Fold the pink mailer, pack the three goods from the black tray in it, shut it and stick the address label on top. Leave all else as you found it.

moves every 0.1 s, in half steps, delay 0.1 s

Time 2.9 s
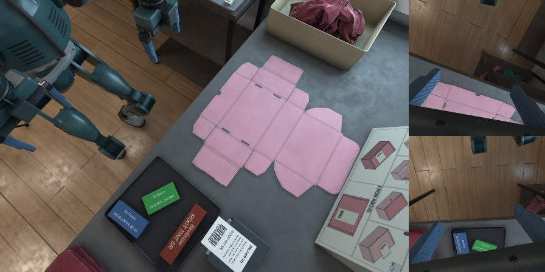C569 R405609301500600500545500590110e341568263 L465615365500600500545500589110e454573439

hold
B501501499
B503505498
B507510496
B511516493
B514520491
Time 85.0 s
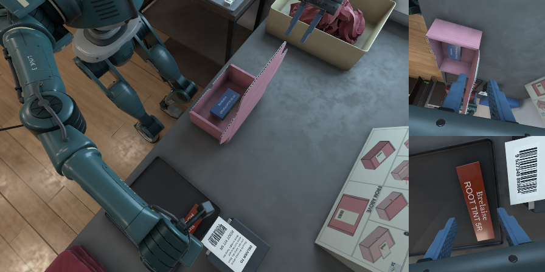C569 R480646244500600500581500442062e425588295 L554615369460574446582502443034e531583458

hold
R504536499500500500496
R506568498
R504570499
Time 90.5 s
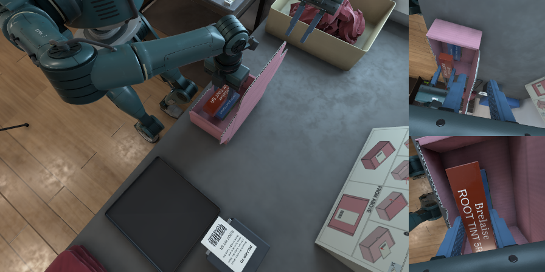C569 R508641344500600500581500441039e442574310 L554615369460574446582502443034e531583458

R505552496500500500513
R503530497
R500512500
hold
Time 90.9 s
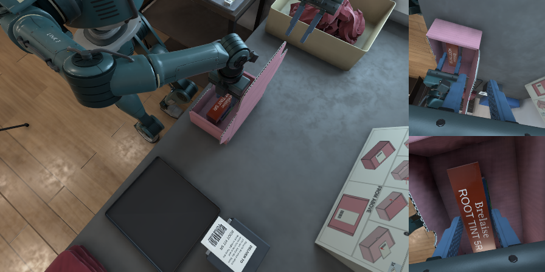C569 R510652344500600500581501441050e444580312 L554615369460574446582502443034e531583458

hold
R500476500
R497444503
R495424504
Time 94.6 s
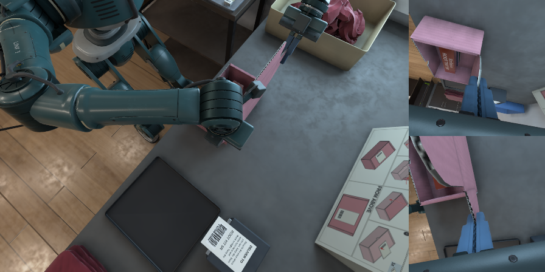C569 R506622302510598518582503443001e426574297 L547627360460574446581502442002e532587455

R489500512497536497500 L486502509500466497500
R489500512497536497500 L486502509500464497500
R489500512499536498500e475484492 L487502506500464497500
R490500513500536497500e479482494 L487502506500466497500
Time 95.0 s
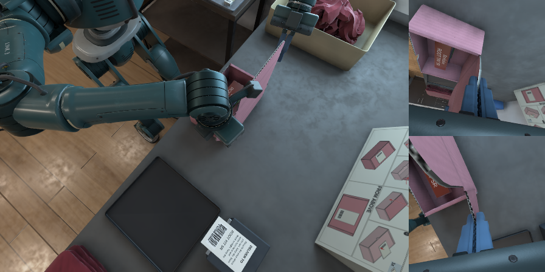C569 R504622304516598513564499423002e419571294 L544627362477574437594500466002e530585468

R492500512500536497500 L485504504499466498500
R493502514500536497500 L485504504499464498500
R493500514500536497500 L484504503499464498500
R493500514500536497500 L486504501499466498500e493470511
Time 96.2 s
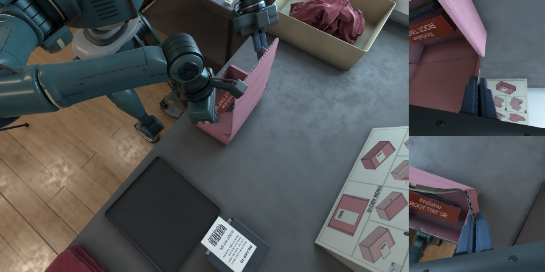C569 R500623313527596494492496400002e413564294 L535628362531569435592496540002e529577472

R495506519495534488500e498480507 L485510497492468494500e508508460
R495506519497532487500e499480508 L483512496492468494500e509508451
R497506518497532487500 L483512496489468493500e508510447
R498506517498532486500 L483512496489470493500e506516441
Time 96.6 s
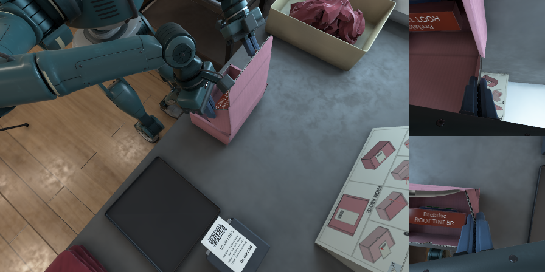C569 R499624317534592482464495407002e413560295 L531629362553561441577496564002e531580461

R498506517498532486500 L485512494491470495500
R498506517499530486500 L486512493488470495500
R498508517497528484500 L486514496486474493500
R497510515496522483500 L487516497485478489500
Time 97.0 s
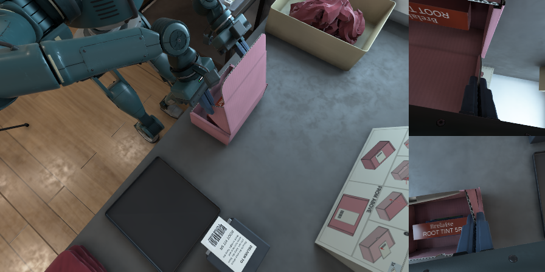C569 R499626320538588473445499417002e415559297 L528631361567553448562499579002e531584451

R490516513489512478500 L488520502485488482500
R485522513484504474500e503502500 L488524505482496476500e496534470
R485524513481500474500e510508502 L488526507483500473500e495534473
R485524513481500474500e520516502 L491528508483500473500e496538470
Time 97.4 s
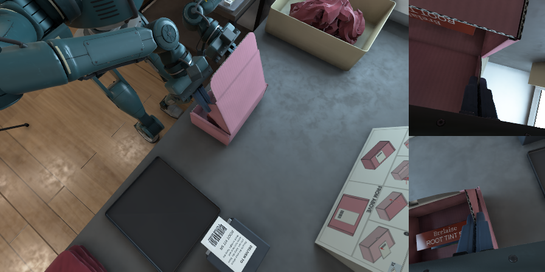C569 R496630323552576460436503423002e417559298 L525634361579533448554504584002e531592441

R486528511480500473500e528524503 L492528506481500471500e491544471
R490526510482500476500 L494528505485500473500e489550478
R495516507490500485500 L495518504492498484500e493538488
L498510501
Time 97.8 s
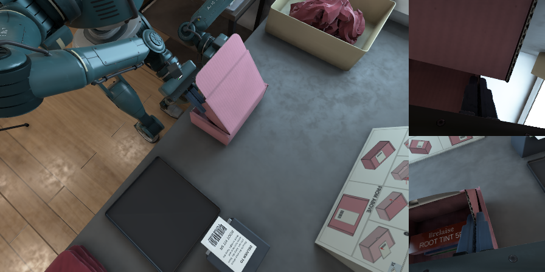C569 R494635325565558450437505423002e423565298 L524639363583509445555506583002e529601437

hold
hold
R501500502501498502518
hold
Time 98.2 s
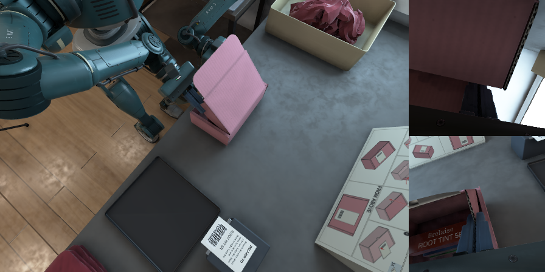C569 R494635325566557450437505423002e423565298 L523639363583508445554506584002e529601437

hold
hold
hold
hold
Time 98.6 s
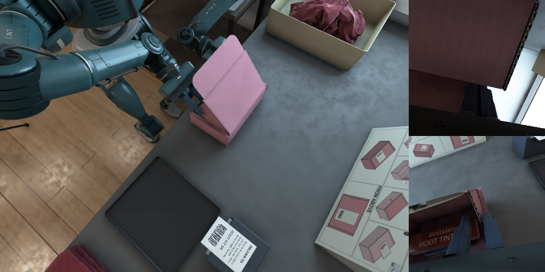C569 R494635325566557451437505422020e422565298 L523639363583508445555506584002e529601437

R488488507504500507500
R464470522511500519500
R454462517513494525500
R461470491506480523500
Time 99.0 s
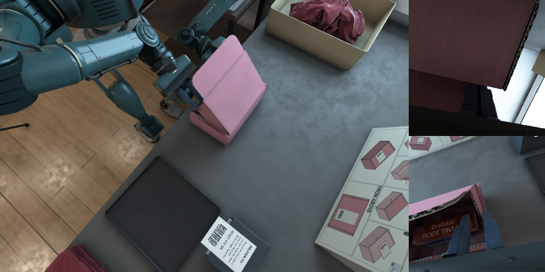C569 R489631328560565455438503422020e420561298 L523639363583508445555506584002e529601437

R470478470499472521500
R476478465497468521500e413482483
R484474469497468518500e423482491
R494468468497468518500
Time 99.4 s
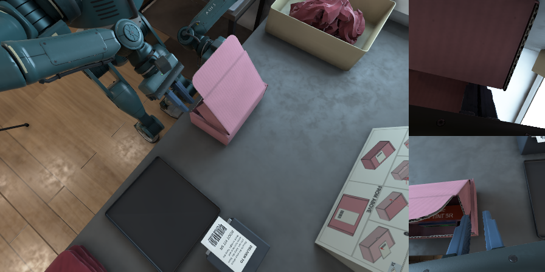C569 R482625322557576468458494409020e398555293 L523639363583508445555506584002e529601437

R503464472497468518540
R511460475497468518540
R516460479495468519540
R519460482495468519540
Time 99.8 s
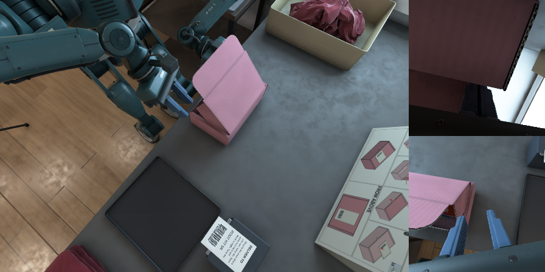C569 R484617317553582478479488403036e390553293 L523639363583508445555506584002e529601437

R519460482497468518540
R519462482497468518535
R521462485495468519500
R528462493495468519500
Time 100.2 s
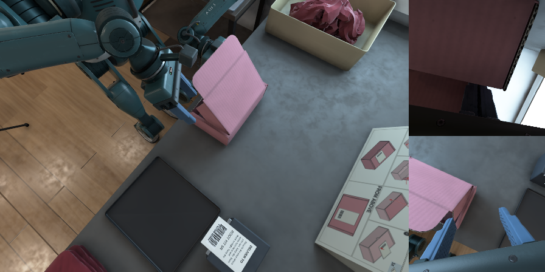C569 R488608313545588488504484401072e391552294 L523639363583508445555506584002e529601437

R532470504496468517500
R535480518496468517500
R534490529497468518500e560488523
R532498536497468518500
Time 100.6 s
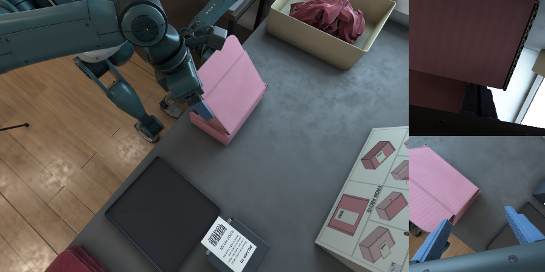C569 R495602315535594495530484406085e401550297 L523639363583508445555506584002e529601437

R532502538497468518500
R532504538497468518500
R531504537496470517500
R529506538496470517500
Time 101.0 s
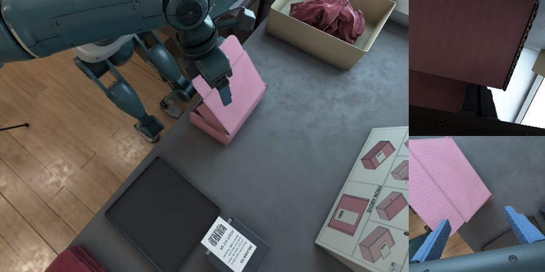C569 R501603324522598500554488417085e415549302 L523639363583508445555505584002e529601437

R529508538497468518500
R528514537497468518500
R525522534497468518500
R521532532497468518500
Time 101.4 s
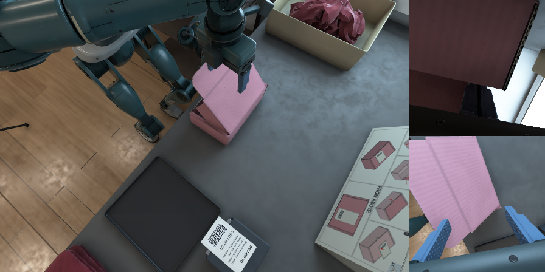C569 R508605332508600501574495432085e429552310 L523639363583508445555505584002e529601437

R505536527497476513500
R484532524
R474532519498498501500
R477536514
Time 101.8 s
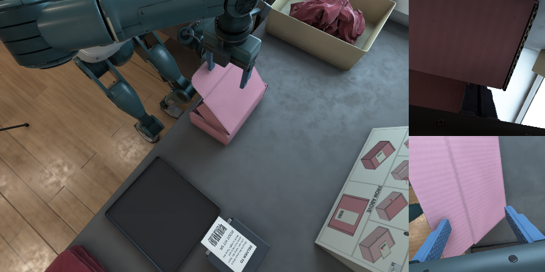C569 R506613338501600500582500443084e435555313 L523639363583508445555506583002e529602437

R485542510e494504492
R491544505
R496540501503500503486
R497534500509500511500
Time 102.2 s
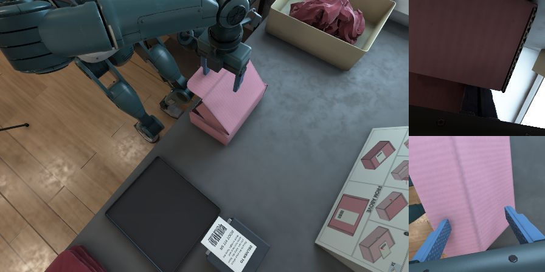C569 R504620340500600500582500443085e435556312 L523640363583507445555505583002e529602437

R499530498510500515500
R500528500511500517500
R500526500504500507492
R503524497490500488500
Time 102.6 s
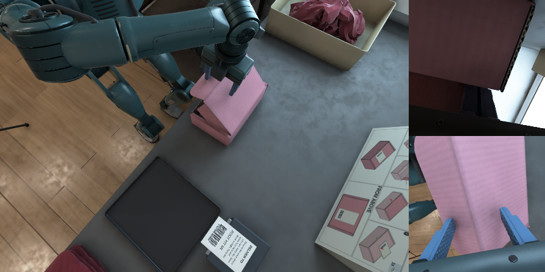C569 R504625340488599508582514444067e438562312 L523640363583507445554505584002e529602437

R509518492481502471490
R509514492478500467500
R512512493478500467490
R514510491479500468488
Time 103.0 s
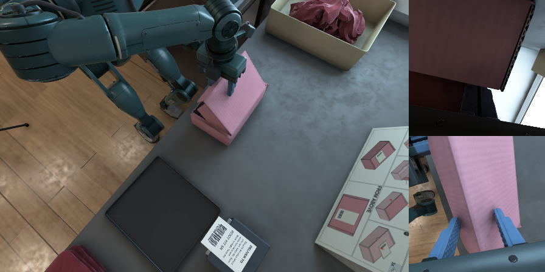C569 R505628339508600495582491444050e435559310 L523640363583508446554505584002e529602437

R511508494484500474500 L500502500501500502513
hold
R505504496
hold
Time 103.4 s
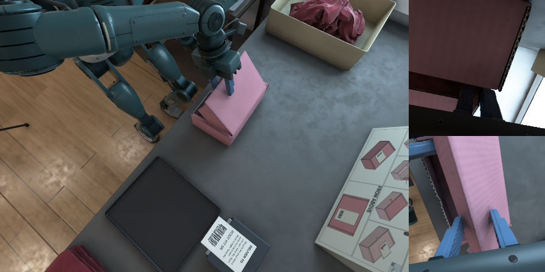C569 R506629338522597486580474446042e432555310 L523640363584508446554504584015e529602437

L489498506498502501500
L468498518500506500500e501520517
L456500529501510502500e499534530
L453502531500510500500e497538528
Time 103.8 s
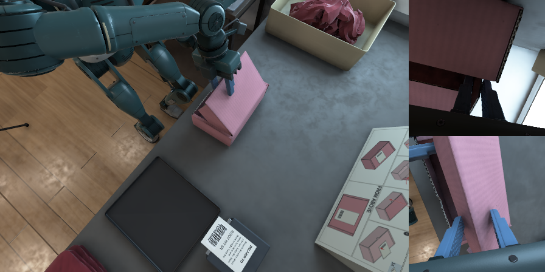C569 R507628338522597486580474446042e432555310 L519640365582509443557505582015e529603438

R502506499497502497500 L474504532501508502500e500530544
R500508500496502495500 L511510535506508508500e504516583
R497512503494500492500e497488505 L530516530506506508500e502512587
R495516504491500486500e495484507 L520524512e496518548
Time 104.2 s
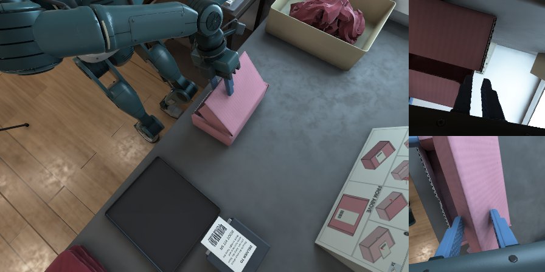C569 R506630338525595483579470446042e431553310 L517641373577514438562505578015e529610455

R493520504487500482500 L507524499
R491526505484502477500
R491528505484502477500 L500512500
R491528505485500479500
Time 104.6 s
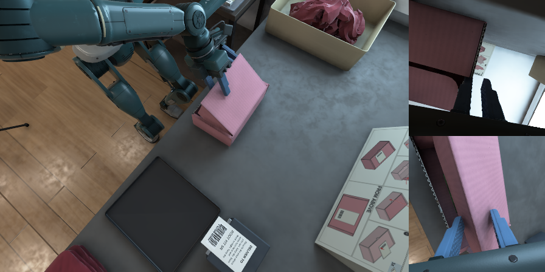C569 R504634340540588472572452450042e431550313 L518643373577512438562505578015e528612456

R491526505487500482503
R493524504491500486500
R494518505496500495511e509502508
R494512505504500507500e503500503
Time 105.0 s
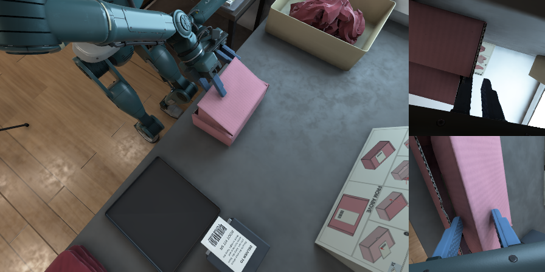C569 R502639341548581467567441454054e433550315 L518643373577512438562505578015e528612456

R495508504510500515500e496500495
R494506505513500518497
R494506502515500521500
R493508504519500526503
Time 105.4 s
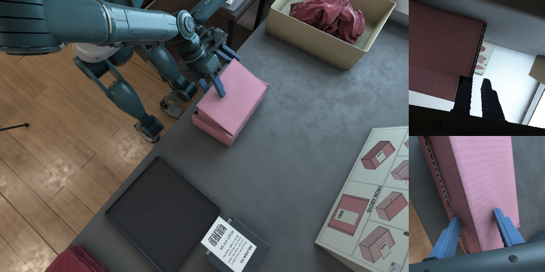C569 R501640342538589474573454450052e433551314 L518643373577512438562505578015e528612456

R493508504520500530505
R493510504521500532500
R494514505521500532500 L504500505
R495516504522500533500 L510482515
